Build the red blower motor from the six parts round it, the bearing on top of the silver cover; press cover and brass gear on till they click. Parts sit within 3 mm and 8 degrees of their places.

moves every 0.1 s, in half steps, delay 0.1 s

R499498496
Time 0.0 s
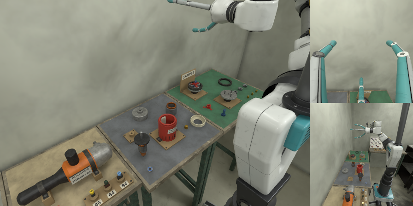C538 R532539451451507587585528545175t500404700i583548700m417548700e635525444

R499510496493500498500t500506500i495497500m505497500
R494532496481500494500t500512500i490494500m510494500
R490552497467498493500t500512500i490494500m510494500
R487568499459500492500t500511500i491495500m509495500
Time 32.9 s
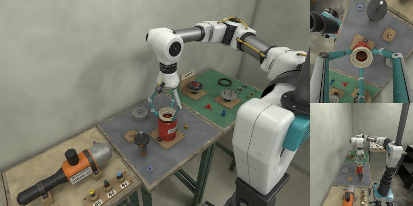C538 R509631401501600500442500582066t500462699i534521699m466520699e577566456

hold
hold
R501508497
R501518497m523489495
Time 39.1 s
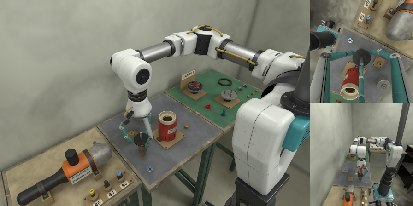C538 R484639373500600500442500582054t500468698i529517699m471517699e545568437

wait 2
R499482498
R502462499
R507430506
R516404513
R530386529
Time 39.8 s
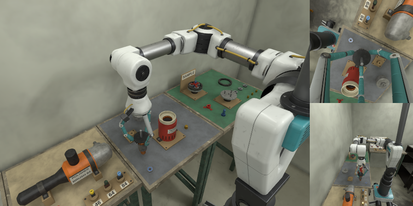C538 R484633374500600500442500582054t500468699i529517699m471517699e546564438

R544382543
R558388557
R568398568m527487492
R576410578e594460550
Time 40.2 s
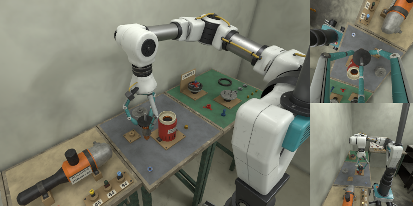C538 R491617381499600500442500582054t500468699i529517699m471517699e555556444

R580422583e610446549
R580438583e610452544
R576454576e605470540
R558480557e580494532
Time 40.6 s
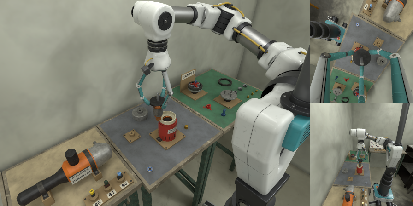C538 R503605394499600500442499582054t500468698i529517699m471517699e572549451

R538500539e553508523
R520508518e531510514
Re514510508
Rt500518496i473486492
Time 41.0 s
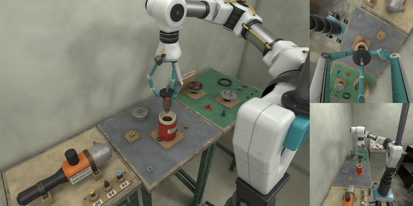C538 R509605400500600500442500582054t500468698i529517699m471517699e578550454

R501498497
hold
hold
hold
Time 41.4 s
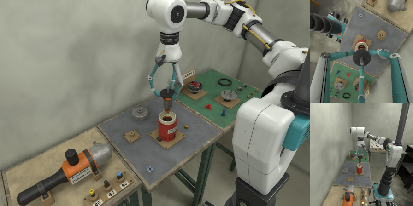C538 R510606401500600500442500582054t500468699i529517699m471517699e578550454

hold
R501512497499500503500
R501530497498500505500
R501550497
R501562497500500504500e513536512
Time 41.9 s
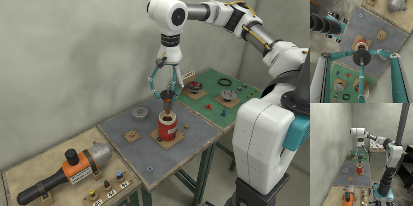C538 R510609401498600499442500582054t500468699i529517699m471517699e579553455

R500564496e511534511
R500558496e507530508
R500550496e505528507
R501544497e504524505
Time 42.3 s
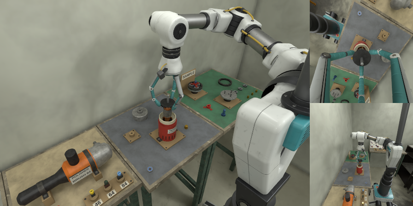C538 R510619401497600499442499582054t500468699i529517699m471517699e580558456

R499540498
R499536496
R499536496
R500536496t500517496i472486491m527487491
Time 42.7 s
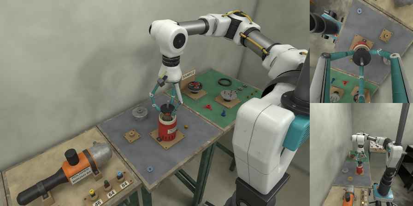C538 R510626401497600499442499582054t500468699i529517699m471517699e580561457

R500532496
R499526498
R499516498
hold
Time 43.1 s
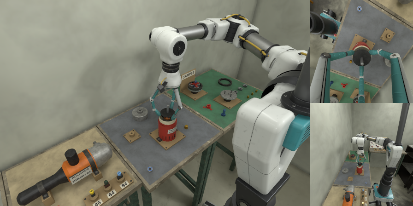C538 R510631401497600499442499582054t500468698i529518699m471517699e580564457

hold
hold
R500498496t500513497i479489494m521490494
Rt500504499i493496498m507497498
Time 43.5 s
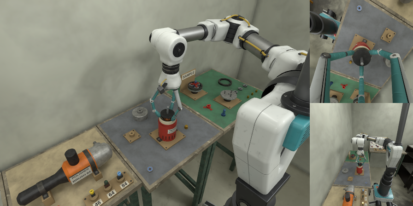C538 R510632401497600499442499582054t500468698i529517699m471517699e580564457

Rt500499500i501500500m499500500
Rt500499500i501501500m499501500
Rt500498500i501501500m498501500
Rt500498500i501501500m497501500
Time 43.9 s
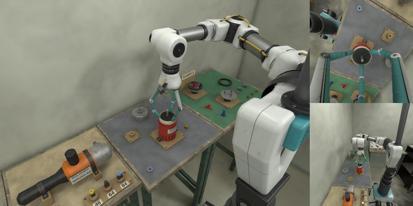C538 R510632400497600499442499582057t500466699i531518699m470518699e580564457

R499500498t500495500i503502500m495502500
Ri503502500m494503500
Rt500496501m494503501
Rm493503501
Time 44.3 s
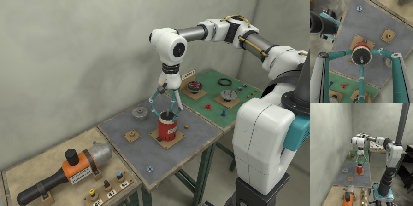C538 R510632400497600499442499582065t500461699i534520699m467519699e580564457

R499496498m498500501
R499484498m501499500
R499468498
R496444501
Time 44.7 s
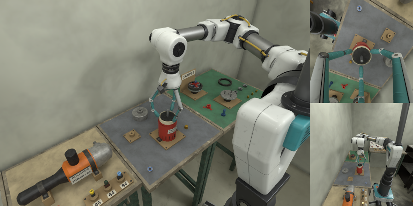C538 R510630401497600499442499582068t500460699i534520699m464520700e580564457

R488426509t500503500i498498500m502499500
R464424530502500499500t500508500i496497500m507496500
R439436555t500505500m509495500
R416466578t500505500i496498500m505498500e474484488
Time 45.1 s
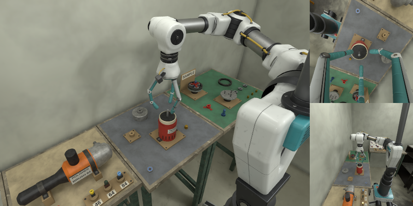C538 R506620405497600500442498582057t500466700i531518699m470517700e579559456

R402496592502500499500t500504500i496498500m503498500
R396524599504500500500i496498500
R397544601504500500500t500505499i494496499m508495498
R401562595504500500500t500501500i499499500m501500500
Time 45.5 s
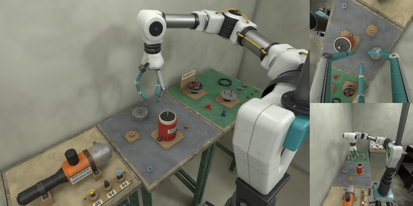C538 R490621419498600500442499582046t500471699i526515699m475514699e573559454

R411576589504500500500t500499500
R428590570
R447594552
R467584532
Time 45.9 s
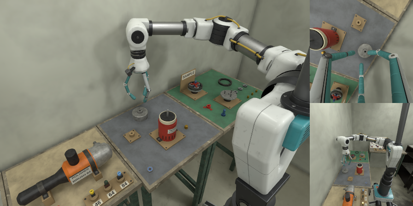C538 R478634432499600501442498582048t500470699i526515699m474515700e566566451

R482566515
R493540505503500501500
hold
hold
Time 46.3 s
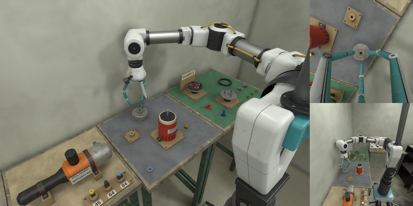C538 R476643434498600502442497582048t500470699i526515699m474515700e564570451

hold
hold
R502516499
R505534502
R505550502
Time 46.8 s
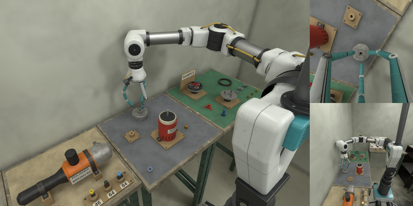C538 R476644434498600503442497582048t500470699i526515699m474515700e565572451

R503554501
R502548499
R501536497
R501522497
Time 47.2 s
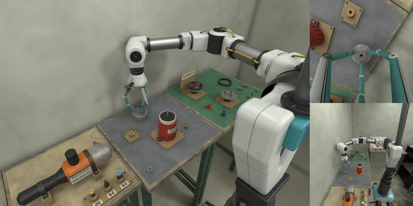C538 R476652435498600502442497582048t500470699i526515699m474515700e565576451

hold
hold
Rt500502500i498499500m502498500
R499502498t500507500i493496500m507496500
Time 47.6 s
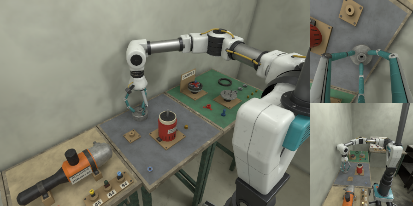C538 R476654435498600502442497582047t500470699i526515699m474515700e565576451

Rt500511500i490494500m510494500
Rt500511500i491495500m504498500
Rt500504500i496498500
Rt500505500i501501500
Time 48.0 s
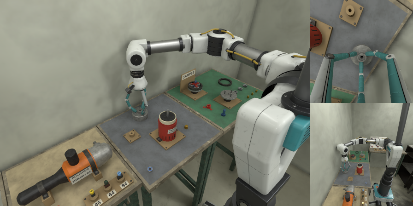C538 R476654435498600502442497582031t500479699i518510700m480511700e565576451

Rt500509498i488493496m514493496
Rt500519494i475485490m526485490
Rt500526489i465480483m536479483
Rm535480484
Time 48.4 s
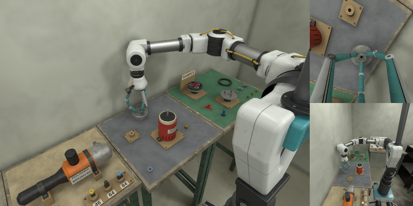C538 R476654435498600502442497582025t500483698i517508699m482510699e565576451

Ri465483484
Rt500523491
hold
hold
R501488497
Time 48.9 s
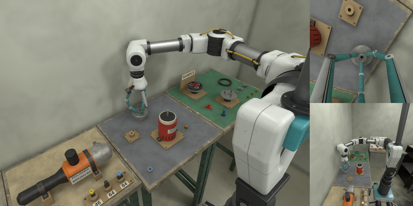C538 R476654435498600503442496582025t500483698i517508699m482510699e565576451

R501474497
R502446495t500519494i468486487m531482487
R507418489t500513496i474489490m525486490
R516396479m527486489
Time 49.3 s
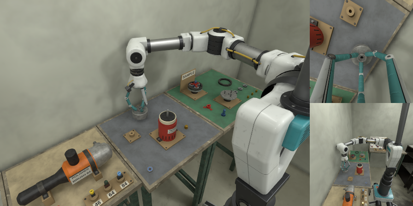C538 R477648435498600503442497582026t500483698i516510699m481509699e565573452

R527384469t500515495i474486489m529486488
R541384455t500518494i471484487m533484486
R550390445t500521493i468482485m536483484e528440507
R561400435t500522492i466482484m537481483
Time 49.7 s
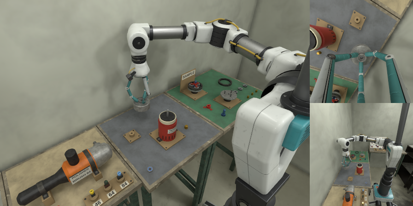C538 R481633430498600503442496582025t500483698i516510699m481510699e567567452

R567408428
R573418421i465483484
R576424418
R581434414
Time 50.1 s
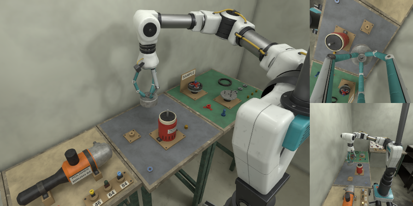C538 R492618418497600503442496582025t500483698i516509699m481510699e574557454

R582442412
R579454415
R571468422
R555490441
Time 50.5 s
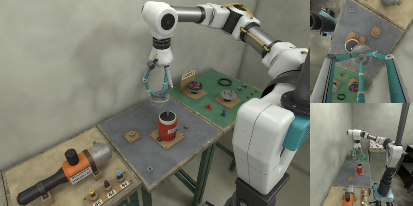C538 R503611407497600503442496582025t500483698i516509699m481510699e577553454

R536506459t500521493i465483484
R519510478m538482483
R508508488
Re504498500
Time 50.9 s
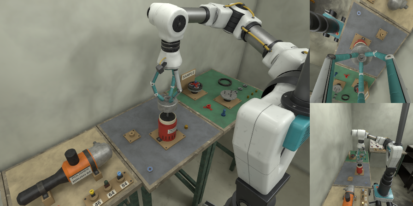C538 R509611401498600503442496582025t500483698i516510699m481510699e578553454

hold
hold
hold
R498514494
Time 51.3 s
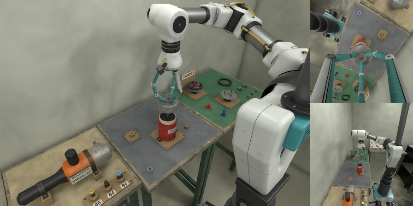C538 R510612401498600503442497582025t500483698i516510699m482511699e578552454

R497532493
R499546492
R500550494
R500548496
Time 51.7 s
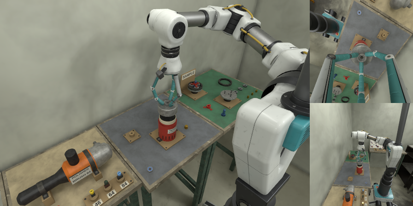C538 R509618400498600503442497582025t500483698i516510699m482511699e578555455

R499544496t500520493i464484483m538481482
R499542496
R501540497
R501536497
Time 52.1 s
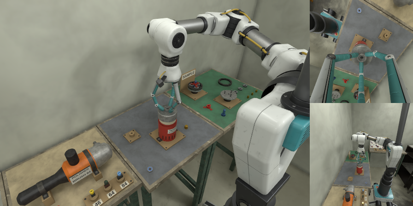C538 R509625400498600503442497582025t500483698i516510699m481510699e577559455

R500530496
R499520496
R499512496
hold
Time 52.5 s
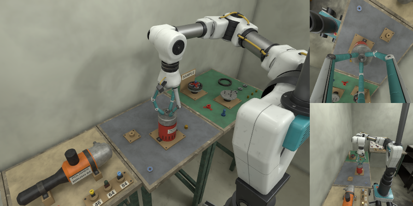C538 R509629400498600503442497582025t500483698i516510699m481510699e577562456

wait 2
R499504496
R499512496
R499518496m538483482
R499524496
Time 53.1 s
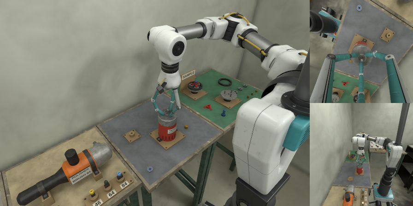C538 R509629400498600503442496582025t500483698i516510699m481510699e577562456

R499530498
R499536498t500522492i468480485m535480485
R499540498
R499546498
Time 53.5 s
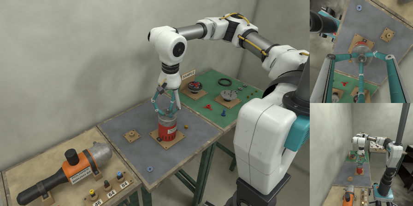C538 R509630400497600503442496582025t500484697i516511698m481511698e577562456

R497548499
hold
hold
hold
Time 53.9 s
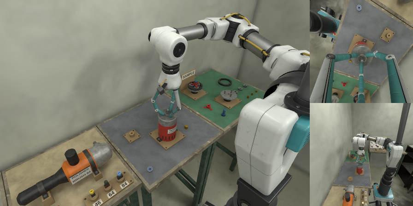C538 R509630400497600503442496582025t500484696i516511697m481511697e577563456

R499528498
R499512498e507502502
R499502496e510496503
R499494496
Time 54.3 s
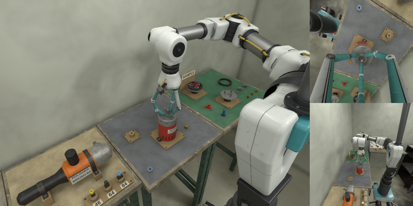C538 R509630400498600503442496582025t500484697i515510697m481510698e577562456

R500488496
R500484496
R500484496
hold
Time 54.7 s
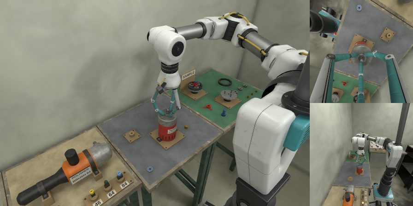C538 R509629400498600503442497582025t500483697i516509698m480509699e577561456

hold
Rt500524491i467483485m536482484
hold
hold
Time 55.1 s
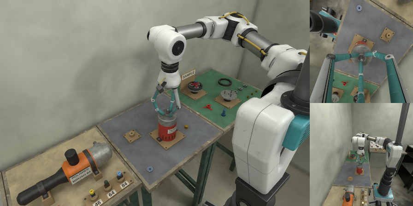C538 R509629400498600503442497582025t500483697i516509699m480510699e577561456

R500494496
R500498496t500517494i475486489m528486489
Rt500506498i491495497m510495497
R499498496t500499500i501500500m499500500
Rt500499500i501500500m499500500
Rt500498500i501500500m499501500
Rt500498500i502501500m499501500
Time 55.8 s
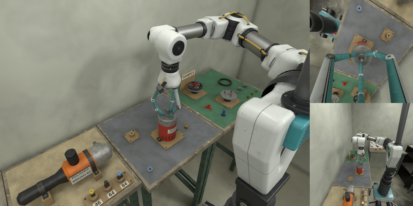C538 R509629400498600503442497582030t500481698i518510699m478511700e577561456

Rt500496500i503502500m498502500
R501500497t500498500
Rt500498501i504502500
Rt500497501m500500499
R499496498t500496501m501501500
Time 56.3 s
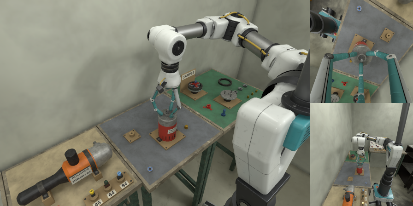C538 R509629400498600503442497582038t500477698i522513699m475513700e577561456

R499482498i501501500
R499462496t500498501
R497442493
R493430481t500502501i498499500m503498500
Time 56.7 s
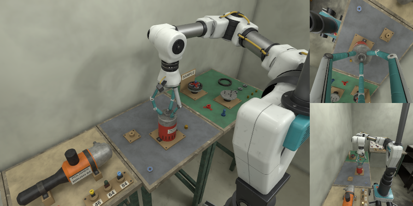C538 R509626400498600502442497582041t500473699i523514699m476514700e577559455

R484446457t500503499i496498499m504497499
R471472430t500512497i485491496m515491496
R459514402499500498500t500501500i500499500m501499500
R451544386t500509498i490494497m511494497e402510455
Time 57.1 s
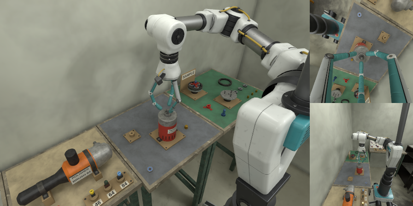C538 R507619394498600503442497582021t500481698i514508697m486508698e569555451

R449570380497500499500t500496501i506503502m494504502e394522446
R451586380497500499500t500496501i504503502
R452594383497500499500t500494502
R456600388497500499500
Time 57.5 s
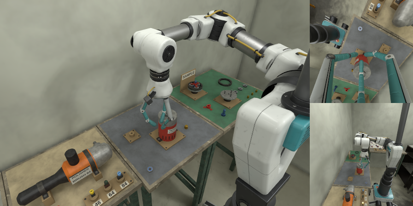C538 R499629376499600502442498582031t500478699i519511699m482511699e552559442

R460600398
R464596411
R473582433498500501500
R483566455
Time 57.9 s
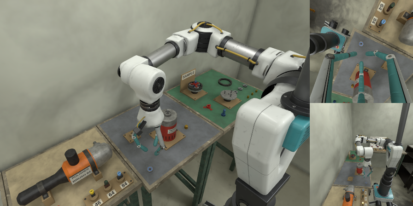C538 R493644361500600501442499582033t500477700i519511700m481511700e540567433

R491542476
hold
hold
R500502496
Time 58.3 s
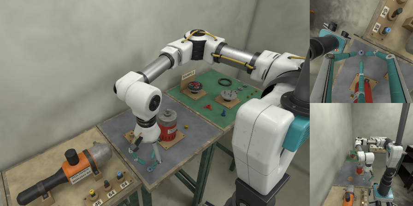C538 R491651357500600500442500582033t500477700i519511700m481511700e538570431

hold
hold
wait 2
R500514500
R500530500
